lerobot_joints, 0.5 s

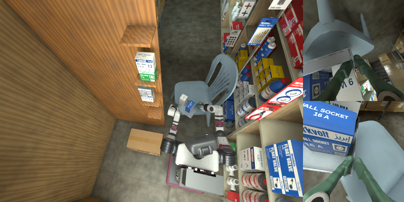R joints 41 8 79 -139 82 -44, 570 -15 557, 41 59 -69, 85 -52 7, 3. L joints 24 -2 116 3 -92 -14, 545 194 549, 71 -15 -68, 33 93 14, 3. Torso joints 352. Camera -106 174 1888, 43 19 -88, 21 -97 -11
{"right_j1.pos": 40.7, "right_j2.pos": 7.7, "right_j3.pos": 78.7, "right_j4.pos": -138.5, "right_j5.pos": 81.5, "right_j6.pos": -43.7, "right_grip.pos": 3, "left_j1.pos": 23.5, "left_j2.pos": -2.0, "left_j3.pos": 116.2, "left_j4.pos": 2.9, "left_j5.pos": -91.9, "left_j6.pos": -14.2, "left_grip.pos": 3, "t1.pos": 352.5}

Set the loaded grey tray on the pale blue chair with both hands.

{"right_j1.pos": 41.4, "right_j2.pos": 7.1, "right_j3.pos": 75.1, "right_j4.pos": -150.0, "right_j5.pos": 71.5, "right_j6.pos": -34.8, "right_grip.pos": 0, "left_j1.pos": 36.2, "left_j2.pos": 5.2, "left_j3.pos": 89.2, "left_j4.pos": 17.3, "left_j5.pos": -77.3, "left_j6.pos": -20.5, "left_grip.pos": 0, "t1.pos": 352.6}
